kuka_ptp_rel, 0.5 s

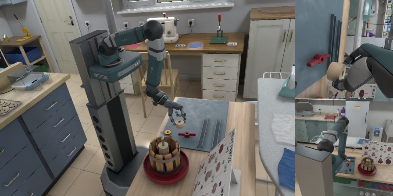R joints -3 66 130 -72 -59, 501 5 900, 52 -49 -71, 69 73 0, 26, tips 15 18 124, 15 74 125, 7 44 64. Torso joints 821. Base. Camera 1039 -834 1699, -57 63 -53, 79 59 -14

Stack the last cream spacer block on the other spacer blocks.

PTP_REL {A1 11.42, A2 -18.84, A3 3.06, A4 15.95, A5 0.22}
GRIP(11.3)
